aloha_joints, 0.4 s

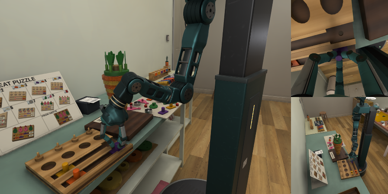R joints -83 11 105 -16 -80 -157, 164 405 809, 0 0 -100, -55 -84 0, 14, tips 0 -17 152, 12 7 152, -13 8 152. Torso joints 651. Base. Camera -354 741 1185, 69 -66 -30, -70 -72 -3
[-1.441, 0.192, 1.832, -0.287, -1.388, -2.736, 0.09, 0.000, -0.017, 0.152, 0.012, 0.007, 0.152, -0.013, 0.008, 0.152, 0.651, 0.000, 0.000, 0.000]

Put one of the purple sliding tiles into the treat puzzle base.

[-1.496, 0.390, 1.527, -0.328, -1.300, -2.653, 0.00, 0.000, 0.001, 0.143, -0.003, -0.007, 0.141, 0.002, -0.005, 0.142, 0.651, 0.000, 0.000, 0.000]
